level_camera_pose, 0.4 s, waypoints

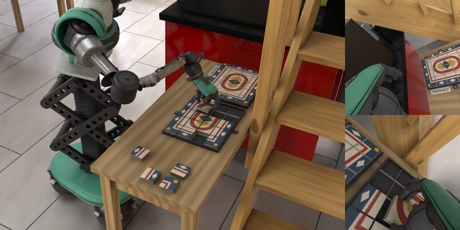R 152 1027 1467, -8 100 4, 88 9 -47, 51, tips 15 13 124, 24 79 126, 6 79 126, -10 43 56, -22 41 51. L 141 699 1895, 0 100 0, -99 0 15, 96, tips 15 12 123, 21 -106 124, 4 -106 125, -13 -107 122, -28 -104 102. Camera 1081, 0 60 80, 100 -1 0
R538757617492600504588509453051t500500500i500500500m500500500r500500500l500500500 L535675724500600500401500515096t500500500i500500500m500500500r500500500l500500500

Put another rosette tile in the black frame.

R538758619492600504588509453036t501523496i499489498m500488497l500500501
